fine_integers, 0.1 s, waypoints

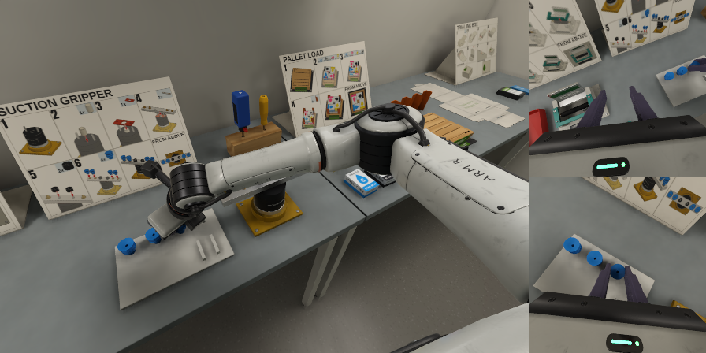R 537 63 38, 43 27 -86, 53 -85 0, 31. L 456 406 212, 54 -5 -84, -10 -100 0, 55. Base. Camera 148 -28 522, 68 -24 -69, -34 -94 0
53673,6348,3788,-27872,-7956,-7659,3077,45599,40647,21163,29830,-1461,8858,5480,0,0,0

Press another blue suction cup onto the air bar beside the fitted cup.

53689,6019,7670,-27993,-7885,-7631,0,45620,40711,21165,29812,-1695,8859,5480,9,11,1
